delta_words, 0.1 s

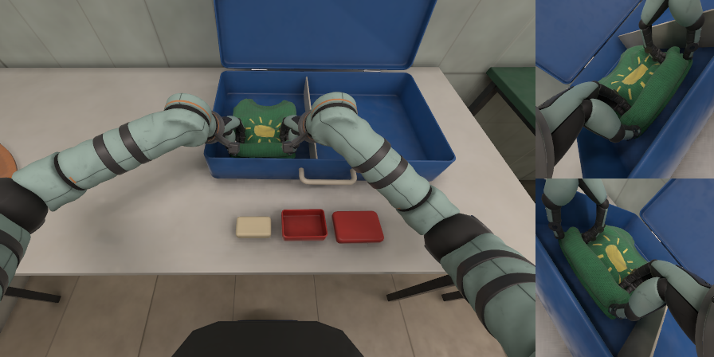R 50 448 396, -12 99 2, -31 -6 95, 26, tips 12 20 105, 18 58 106, 3 58 105. L -76 448 394, 12 99 2, -30 6 -95, 28, tips 12 -20 105, 18 -59 105, 4 -61 105. Base. Head 0 44. Camera 498, 0 83 55, 100 0 0

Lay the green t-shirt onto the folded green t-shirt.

R up 3 open 2t500499500i500501500m500501500 L right 1 up 3 open 2t500501500i500499500m501499500 B500500500
